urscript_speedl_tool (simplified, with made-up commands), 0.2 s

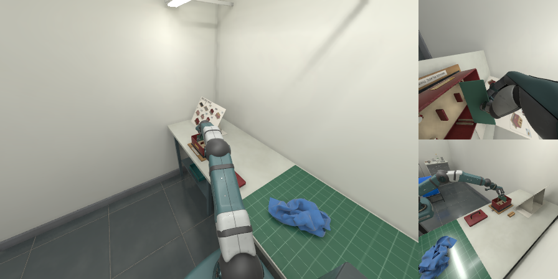R -44 587 918, 31 85 43, -64 -15 76, 0, tips 15 40 123, 24 52 125, 7 51 125. Base. Head -33 35. Camera 733, 0 57 82, 100 0 0

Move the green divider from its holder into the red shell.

speedl(in_tool([0.005, 0.000, 0.012, 0.00, 0.00, 0.00]), a=5)
rq_move(255)
set_thumb([0.000, 0.000, 0.000])
set_index([0.000, 0.000, 0.000])
set_middle([0.000, 0.000, 0.000])
set_base([0.000, 0.000, 0.00])
set_head([0.00, 0.00])
